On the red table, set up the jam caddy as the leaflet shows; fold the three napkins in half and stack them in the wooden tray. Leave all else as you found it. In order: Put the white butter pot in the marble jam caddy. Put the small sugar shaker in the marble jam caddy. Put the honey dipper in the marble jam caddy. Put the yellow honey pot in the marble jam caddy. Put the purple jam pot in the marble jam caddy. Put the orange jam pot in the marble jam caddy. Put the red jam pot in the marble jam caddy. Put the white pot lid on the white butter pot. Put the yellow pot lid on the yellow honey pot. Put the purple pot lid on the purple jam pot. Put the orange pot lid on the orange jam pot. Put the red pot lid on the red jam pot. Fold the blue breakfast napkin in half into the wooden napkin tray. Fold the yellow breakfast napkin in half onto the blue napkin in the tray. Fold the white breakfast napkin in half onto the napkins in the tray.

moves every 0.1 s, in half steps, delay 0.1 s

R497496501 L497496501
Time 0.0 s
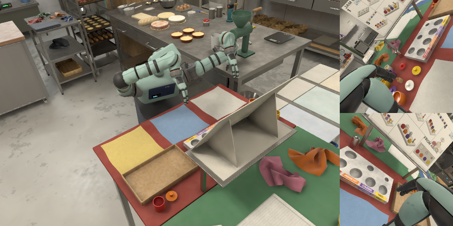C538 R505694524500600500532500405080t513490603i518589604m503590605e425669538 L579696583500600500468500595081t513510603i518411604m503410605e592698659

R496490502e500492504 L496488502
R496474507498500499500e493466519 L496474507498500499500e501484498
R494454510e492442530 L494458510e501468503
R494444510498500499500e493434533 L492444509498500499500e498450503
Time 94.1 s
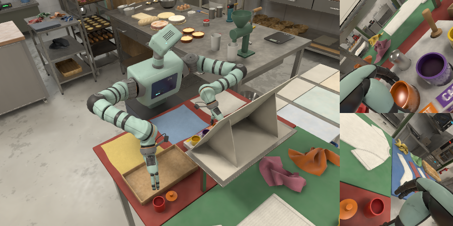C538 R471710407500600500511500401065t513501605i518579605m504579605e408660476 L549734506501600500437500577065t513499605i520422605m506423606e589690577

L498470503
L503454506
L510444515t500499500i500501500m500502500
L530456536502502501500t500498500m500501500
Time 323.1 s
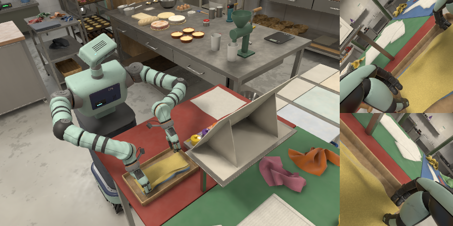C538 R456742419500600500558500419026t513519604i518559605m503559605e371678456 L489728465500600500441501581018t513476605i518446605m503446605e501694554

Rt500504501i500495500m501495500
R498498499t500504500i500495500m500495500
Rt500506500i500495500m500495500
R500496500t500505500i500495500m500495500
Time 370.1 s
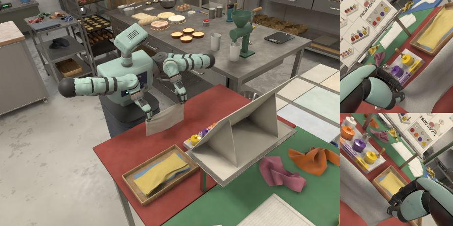C538 R452706495500600500559500419000t513534604i518545605m503546604e370646486 L496706526500600500442500581000t514463602i518452604m503455604e539679591

B501438500
B501442500
B501447500
B501454500
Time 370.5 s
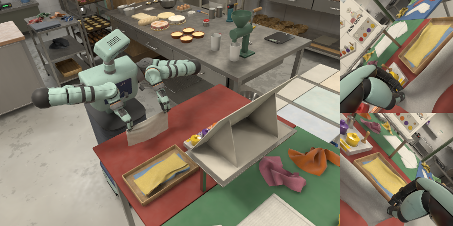C538 R431706479501600500559500419000t513534604i518545605m503546604e349646470 L475706510500600500442500581000t514463602i518452604m503455604e518679576

B501462499
B501470500
B501479500
B500488500
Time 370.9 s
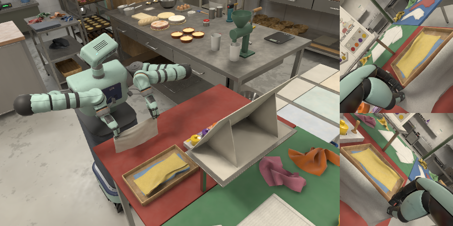C538 R420706470501600500559500419000t513534604i518545605m503546604e339646462 L464706502500600500442500581000t514463602i518452604m503455604e507679567

hold
hold
hold
hold
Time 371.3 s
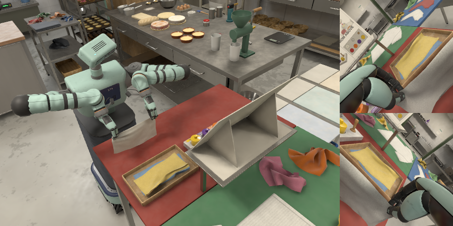C538 R420706470500600500559500419000t513534604i518545605m503546604e337646461 L463706502500600500442500581000t514463602i518452604m503455604e506679566

hold
hold
hold
hold
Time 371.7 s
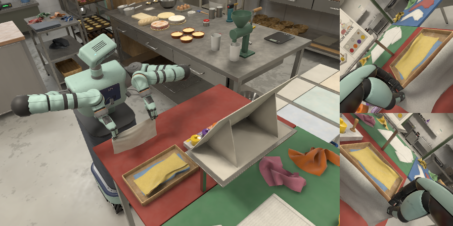C538 R419706470500600500559500419000t513534604i518545605m503546604e337646461 L463706501500600500442500581000t514463602i518452604m503455604e506679566

hold
hold
hold
R502500497 L502500497
R508504491502500501500 L506504490
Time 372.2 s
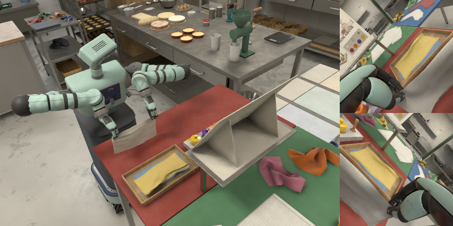C538 R420706470500600500559500419000t513534604i518545605m503546604e338647461 L463706501500600500442500581000t514463602i518452604m503455604e506679566

R511508485 L511508485502500501500
R514510480502500501500 L516510481502500501500
R519514476502500501500 L518512478502500501500
R520514474502500501500 L520514474502500501500
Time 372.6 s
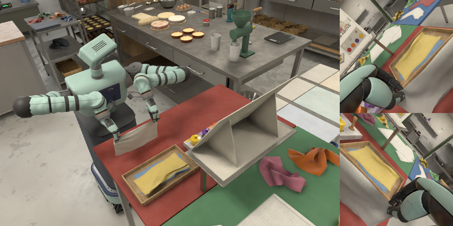C538 R423709466499600502559502419000t513534604i518545605m503546604e340649460 L466709497499600502441498581000t514463602i518452604m503456604e506683565

R518514473503502502500 L521516473503500502500
R521514473 L521514473
R521516473502500501500 L520514474501500503500e493538484
R521514473502500504500 L520514474501500503500
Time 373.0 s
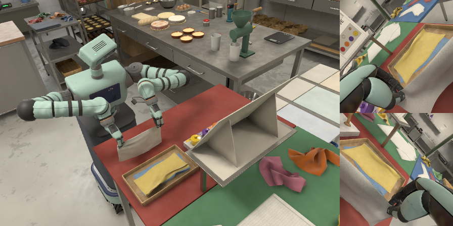C538 R428713459498600504558505419000t513534604i518545605m503546604e344652458 L471713491498600504442495581000t514463602i518452604m503456604e505690562

R521512473 L521514473502502501500
R521512473502500501500 L521512473502502501500
R521510473502500501500 L519510472502500501500
R520508470502500501500 L520510470502498501500
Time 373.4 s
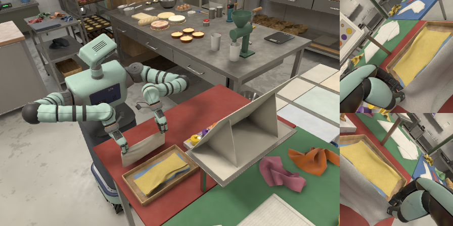C538 R433717453495600506558508419000t513534604i518545605m503546604e349655457 L476716484495600506442492581000t514463602i518452604m503456604e504694559

R520508470502500501500 L522508471502500501500
R522508471502500501500 L522508471502500501500
R522508471502500501500 L522508471502500501500
R520510470503500502500 L519510472501500503500
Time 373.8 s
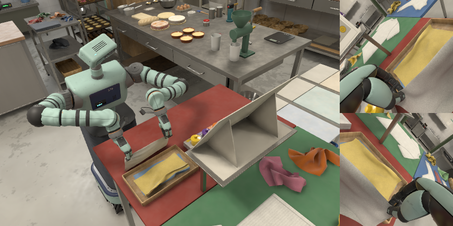C538 R438719446494599508558510419000t513534604i518545605m503546604e353658456 L481719477494599509442489581000t514463602i518452604m503456604e501697555

R522512471 L521510473501500503500
R521512473 L521512473
R518514473500500500500 L521514473500500500500
R518514473 L518514473
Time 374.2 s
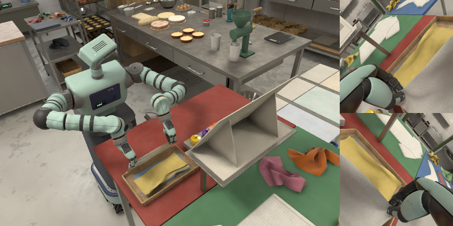C538 R442723439492599510558513419000t513534604i518545605m503546604e359662456 L486722470492599510443487581000t514463602i518452604m503456604e499700552

R520516474 L517514475
R520518474500500500500 L519516476500500500500
R518516473 L520518474
R517518475 L518518473
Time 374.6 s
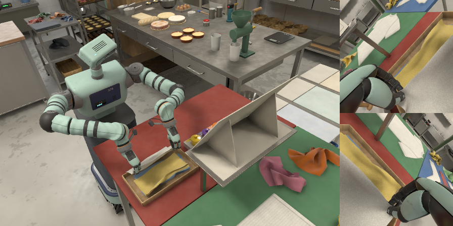C538 R447727432492599511558514419000t513534604i518545605m503546604e364666456 L491727464491599511443486581000t514463602i518452604m503456604e495701548

R519518476500500500500 L517518475
R517520475 L519518476
R519520476 L516520477
R517520475 L516520477
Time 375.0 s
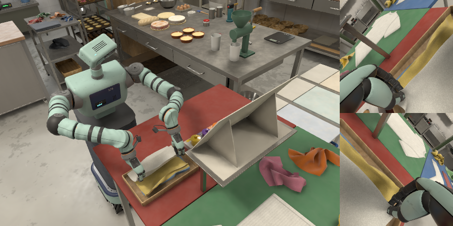C538 R451732426491599512558515420000t513534604i518545605m503546604e370672456 L495732458491599511443486581000t514463602i518452604m503456604e492703544

R517518475 L519520476
R516518477 L518520478
R514518480 L514516480
R512514484 L510512483
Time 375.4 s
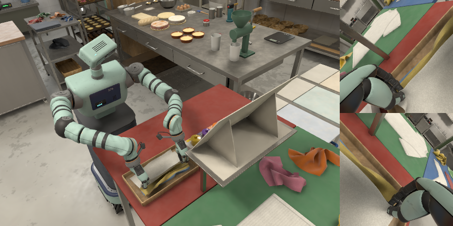C538 R455737420491599512558515420000t513534604i518545605m503546604e376677458 L499737452491599511443486581000t514463602i518452604m503456604e488703539

R510510487 L509510489
R507506492 L507506492
R503504495 L503502495
R502502497 L501500498
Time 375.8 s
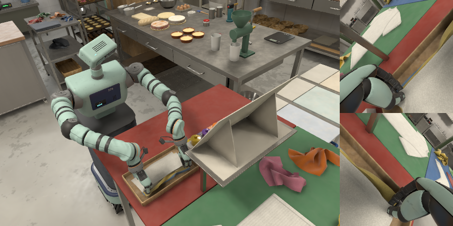C538 R458740417491599511558514420000t513534604i518545605m503546604e379681459 L501740448492599511443486581000t514463602i518452604m503456604e485702537

hold
hold
hold
R496496502 L498498503
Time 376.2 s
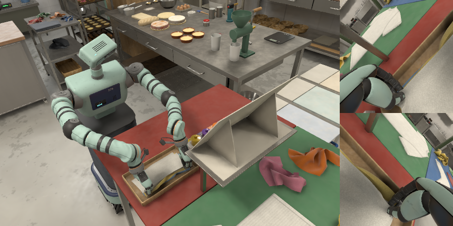C538 R458740416492599511558514419000t513534604i518545605m503546604e380681460 L502740448492599511443486581000t514463602i518452604m503456604e485702536

hold
R495496504
hold
R496496502
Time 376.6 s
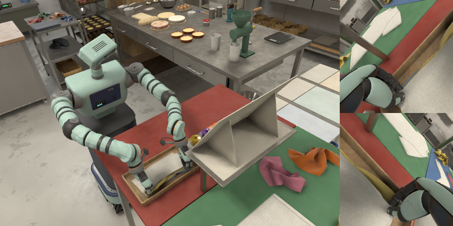C538 R458740416492599511558514419000t513534604i518545605m503546604e380681459 L502740448492599511443486581000t514463602i518452604m503456604e485702536

hold
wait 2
L497496505503498499500
L494496506
L493496508503498502500
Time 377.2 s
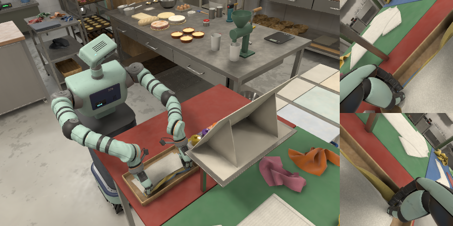C538 R458740416492599511558514419000t513534604i518545605m503546604e380681459 L501740448492599512442486580000t514463602i518452604m503456604e484702536

L492498509503496502500
L490498510503496502500
L491498511503496502500
L491498511504496505500
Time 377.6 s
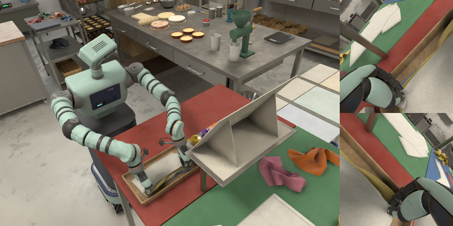C538 R458740416492599511558514419000t513534604i518545605m503546604e380681459 L500740450490598514440483578000t514463602i518452604m503456604e484702536

L489500512504496505500
L489500512503496502500
L491500511503496502500
L492498509504496505500
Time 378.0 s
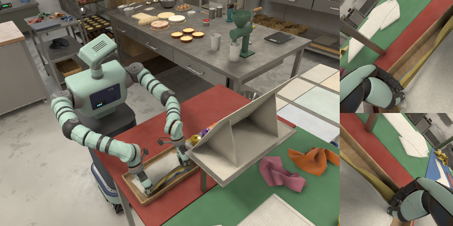C538 R458740416492599511558514419000t513534604i518545605m503546604e380681459 L498741451487598517438479576000t514463602i518452604m503456604e484702536

L492498509
L492498509502498501500
L493496508502498501500
L495496504502498501500
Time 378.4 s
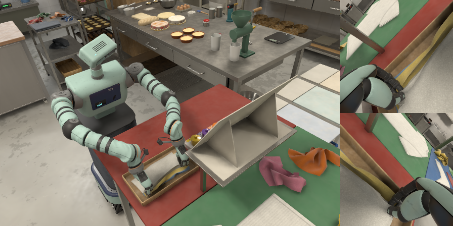C538 R458740416492599511558514419000t513534604i518545605m503546604e380681459 L497741453485597518437476574000t514463602i518452604m503456604e484703536

hold
hold
hold
hold
L497496505
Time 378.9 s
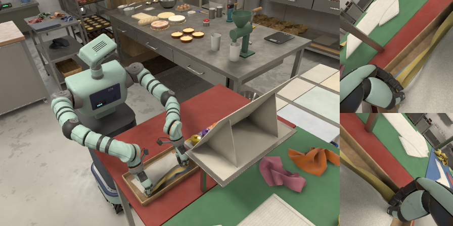C538 R458740416492599511558514419000t513534604i518545605m503546604e380681459 L497741453485597519437476573000t514463602i518452604m503456604e484702536

hold
hold
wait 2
L496494507499500502500
L495492509t500497500i500503499m500500499
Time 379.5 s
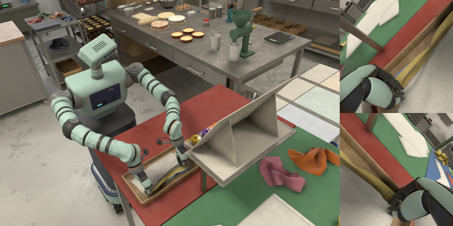C538 R458740416492599511558514419000t513534604i518545605m503546604e380681459 L496741453484597519437476573000t514463602i518452604m503456604e485703537

L496492507501500503500t499503501i500500499m500497500
L494492506t499508502i500498501m500494501
L494492506502500501500t499512502i500495501m500491501
L496494507502500501500t499508501i500497501m500495501
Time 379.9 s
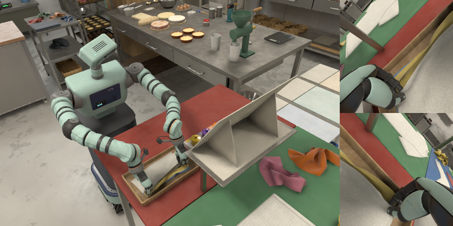C538 R458740416492599511558514419000t513534604i518545605m503546604e380681459 L496740454483597519437474573005t513468604i518450605m503452605e485703537

L493492508502500501500t500508500i500494500m500494500
L493492508502500501500t500502500i500498500m500498500
L496494507502500501500t500506500i500494500m500494500
L496494507503500502500t500503500i500498500m500497500
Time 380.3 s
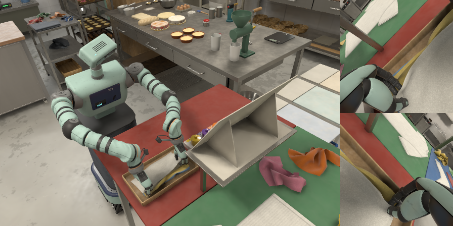C538 R458740416492599511558514419000t513534604i518545605m503546604e380681459 L495739455482596521437473573018t513476604i518445605m503445605e485702537

L496492507t500506500i500494500m500494500
L494492506501500503500t500502500i500498500m500498500
L494494506t500506500i500494500m500495500
L496496507502500501500t500503500i500498500m500498500
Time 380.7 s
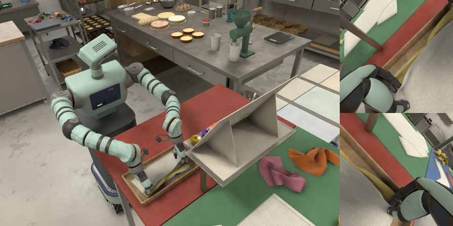C538 R458740416492599511558514419000t513534604i518545605m503546604e380681459 L494738455481596522438471573028t513480604i518440605m503440605e485702537

L496496507t500506500i500494500m500494500
L494494506502500501500t500502500i500498500m500498500
L493494508t500506500i500494500m500494500
L493494508502500501500t500502500i500498500m500498500
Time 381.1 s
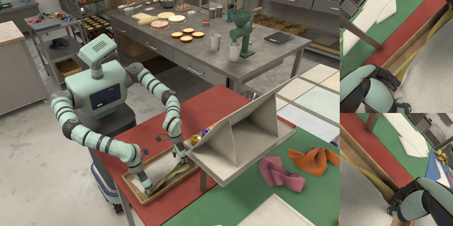C538 R458740416492599511558514419000t513534604i518545605m503546604e380681459 L494738456480595523438469572038t512485604i518436605m503436605e485702537

L496494507t500506500i500494500m500494500
L496494507501500503500t500502500i500498500m500498500
L494494506502500504500t500506500i500494500m500494500
L494494506t500502500i500499500m500498500
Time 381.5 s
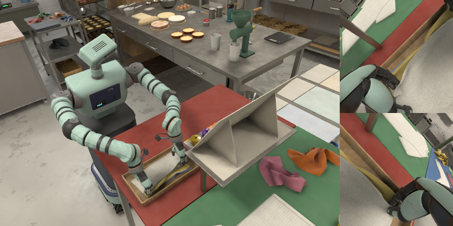C538 R458740416492599511558514419000t513534604i518545605m503546604e380681459 L493738457478595524439467572047t512490604i518431605m503431605e485702537

L494494506502500501500t500507500i500494500m500494500
L496494507i500496500
hold
hold
